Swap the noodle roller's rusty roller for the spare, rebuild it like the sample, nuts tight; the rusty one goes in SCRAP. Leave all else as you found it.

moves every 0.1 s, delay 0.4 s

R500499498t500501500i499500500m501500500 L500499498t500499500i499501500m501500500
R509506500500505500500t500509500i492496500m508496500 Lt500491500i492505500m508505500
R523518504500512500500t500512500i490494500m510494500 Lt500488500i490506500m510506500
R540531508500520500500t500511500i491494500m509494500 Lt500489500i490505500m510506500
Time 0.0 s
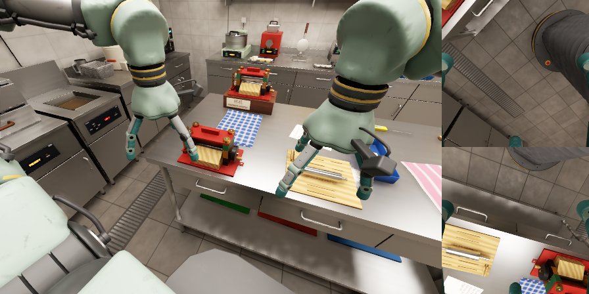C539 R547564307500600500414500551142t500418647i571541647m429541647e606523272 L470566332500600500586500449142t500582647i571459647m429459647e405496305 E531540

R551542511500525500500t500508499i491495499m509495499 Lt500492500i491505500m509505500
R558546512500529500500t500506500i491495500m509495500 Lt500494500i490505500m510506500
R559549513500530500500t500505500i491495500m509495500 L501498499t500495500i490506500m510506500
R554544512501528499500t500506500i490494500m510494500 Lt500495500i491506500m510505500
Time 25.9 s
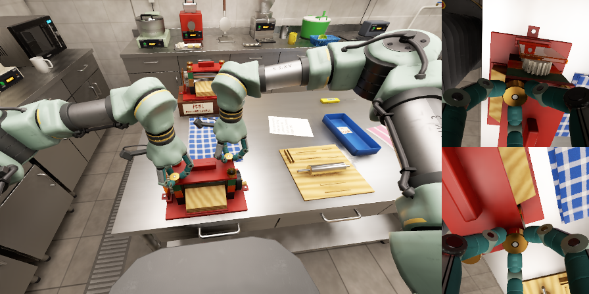C544 R508603344500600500556500583024t500480646i518509646m483509646e575527327 L469603324500600500422500562024t500520646i517490646m483490646e403552304 E493545

R501498499500451500500 L500498499500452500500
R501498500500473500500 L500498499500473500500
R501498500500490500500
hold
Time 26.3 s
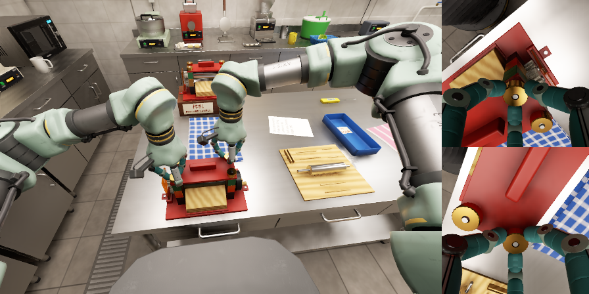C544 R508603344500600500467500594024t500481646i518509646m483510646e574524326 L469603324500600500403500478024t500520646i517490646m483490646e404560305 E493545

hold
hold
R501498500501507500500t500506498i492496497m507496497 L501498498500507500500t500495498i492505497m508505497
R501498500501517500500t500501500i499500500m501500500 L501498498500517500500t500500501i499500500m501500500
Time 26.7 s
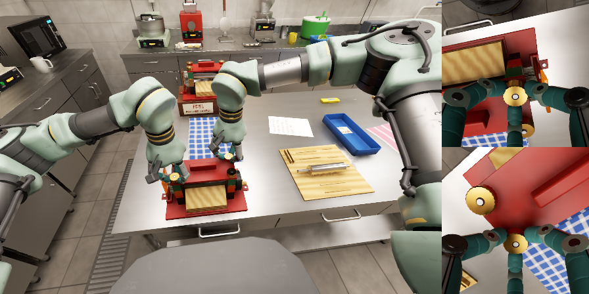C544 R508603344500600500445500584024t500481646i518510646m483510646e574524326 L469603324500600500410500455024t500520646i517490646m483490646e405562305 E493545

R501497499500538500500t500499500i501501500m499501500 L500497499500537501500t500501500i501499500m499499500
R501496499500557500500t500498500i502502500m497501500 L500497499500556501500t500502500i503499500m498498500
R501495499500571500500t500498499 L500495499500570500500t500502499
R500494499500576500500 L500494499500576500500
R500494499500578500500i499500500 L500494498500578500500e497478499
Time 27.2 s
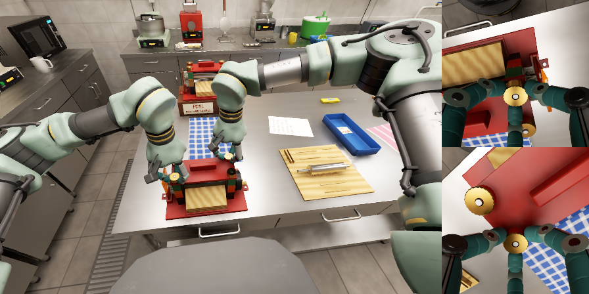C544 R508603344500600500450500587025t500480646i519509646m483510646e574524326 L469603324500600500408501461025t500521646i517489647m482490646e405562305 E493545

R500495499500578500500 L501495499500578500500i501500500m499500500
R500497498500578500500t500499500i500501500 L501496498500578500500t500501501i501500500m498500500
R500498498501578500500t500498501m499501500 L501497499500578500500
R500499499501578500500i501501500 L500498499500578500500i501500500
